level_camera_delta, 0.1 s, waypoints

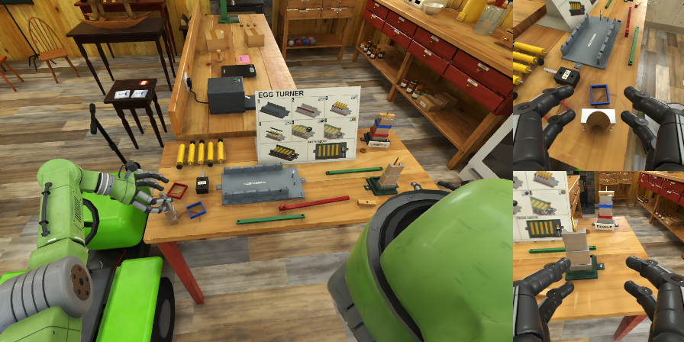R 545 604 481, -5 42 91, 100 0 6, 69, tips 18 -43 146, 18 43 146, -18 43 146, -18 -42 146. L -290 598 460, 71 64 30, 39 0 -92, 63, tips 18 40 147, 18 -40 147, -18 -40 147, -18 40 147. Base. Camera 734, 0 73 68, 100 0 0

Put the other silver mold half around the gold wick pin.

R500500500500500500501t500500500i500500500m500500500r500500500 L504512501500500500501t500500500i500500500m500500500r500500500 B500500500
